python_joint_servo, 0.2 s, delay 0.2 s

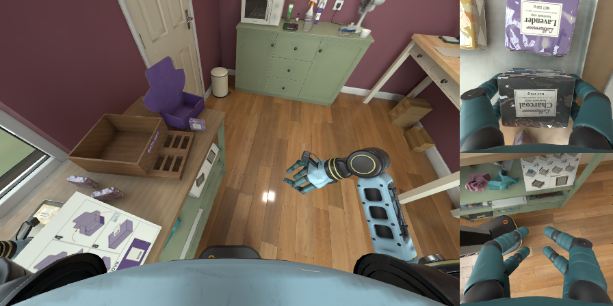R joints -13 30 12 133 61 -97 46, 367 -220 980, 22 48 -85, 91 -42 0, 22, tips 19 -19 131, 19 19 131, -19 19 131, -19 -19 131. L joints 69 115 -122 92 113 -31 44, 167 616 842, 17 -2 -98, -10 -100 0, 92, tips 19 54 131, 19 -54 131, -19 -54 131, -19 54 131. Torso joints 786. Base. Head 0 54. Camera 124 2 1476, 58 0 -81, 0 -100 0
right.servo_j([-0.224, 0.516, 0.204, 2.321, 1.060, -1.699, 0.811])
right.gripper.move(0.022)
right.move_thumb(0.019, -0.019, 0.131)
right.move_index(0.019, 0.019, 0.131)
right.move_middle(-0.019, 0.019, 0.131)
right.move_ring(-0.019, -0.019, 0.131)
left.servo_j([1.201, 2.009, -2.137, 1.612, 1.965, -0.538, 0.767])
left.gripper.move(0.092)
left.move_thumb(0.019, 0.054, 0.131)
left.move_index(0.019, -0.054, 0.131)
left.move_middle(-0.019, -0.054, 0.131)
left.move_ring(-0.019, 0.054, 0.131)
torso.move(0.786)
base.move(0.000, 0.000, 0.000)
head.move(0.001, 0.951)

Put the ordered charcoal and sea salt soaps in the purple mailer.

right.move_thumb(0.019, -0.020, 0.131)
left.servo_j([1.202, 2.006, -2.142, 1.609, 1.967, -0.536, 0.765])
left.gripper.move(0.064)
left.move_thumb(0.019, 0.041, 0.131)
left.move_index(0.019, -0.042, 0.131)
left.move_middle(-0.019, -0.041, 0.131)
left.move_ring(-0.019, 0.042, 0.131)
